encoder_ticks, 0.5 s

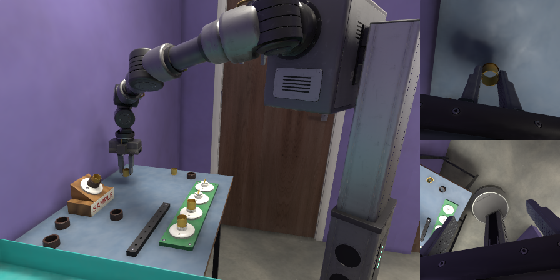R joints 150 25 -138 117 -52 41 -172, 454 -239 484, 0 0 -100, -26 -97 0, 110. L joints 75 16 -108 38 -65 7 65, 640 289 56, 0 0 -100, -78 -62 0, 25. Torso joints 859. Camera -242 795 453, 65 -72 -26, -74 -68 4
3759,2330,481,3376,1452,2510,85,110,2898,2226,820,2481,1314,2130,2786,25,859

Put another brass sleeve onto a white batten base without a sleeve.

3759,2330,481,3376,1452,2510,86,110,2914,2388,892,2972,1250,1946,3035,0,859
